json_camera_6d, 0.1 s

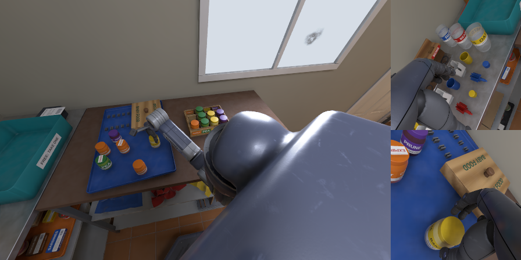R -227 37 764, 0 68 74, -60 -59 54, 56, tips 15 11 125, 24 82 126, 6 82 126, -10 40 66, -22 39 59. L -528 325 129, 0 68 73, 90 32 -29, 96, tips 15 12 123, 21 -106 124, 4 -106 125, -13 -107 122, -28 -104 102. Base. Head -56 47. Camera 662, 0 -68 -73
{"right": {"position": [-0.227, 0.037, 0.764], "rotation": [-0.803, 0.437, -0.404, -0.596, -0.591, 0.544], "gripper": 0.056, "thumb": [0.015, 0.011, 0.125], "index": [0.024, 0.082, 0.126], "middle": [0.006, 0.082, 0.126], "ring": [-0.010, 0.040, 0.066], "little": [-0.022, 0.039, 0.059]}, "left": {"position": [-0.528, 0.325, 0.129], "rotation": [0.434, -0.661, 0.612, 0.901, 0.319, -0.294], "gripper": 0.096, "thumb": [0.015, 0.012, 0.123], "index": [0.021, -0.106, 0.124], "middle": [0.004, -0.106, 0.125], "ring": [-0.013, -0.107, 0.122], "little": [-0.028, -0.104, 0.102]}, "base": [0.000, 0.000, 0.000], "head": [-0.975, 0.824]}

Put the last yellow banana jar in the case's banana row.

{"right": {"position": [-0.227, 0.037, 0.764], "rotation": [-0.804, 0.437, -0.404, -0.595, -0.592, 0.544], "gripper": 0.049, "thumb": [0.015, 0.015, 0.125], "index": [0.024, 0.077, 0.126], "middle": [0.006, 0.077, 0.126], "ring": [-0.010, 0.040, 0.066], "little": [-0.021, 0.039, 0.059]}, "left": {"position": [-0.528, 0.325, 0.129], "rotation": [0.434, -0.661, 0.612, 0.901, 0.319, -0.295], "gripper": 0.096, "thumb": [0.015, 0.012, 0.123], "index": [0.021, -0.106, 0.124], "middle": [0.004, -0.106, 0.125], "ring": [-0.013, -0.107, 0.122], "little": [-0.028, -0.104, 0.102]}, "base": [0.000, 0.000, 0.000], "head": [-0.975, 0.824]}
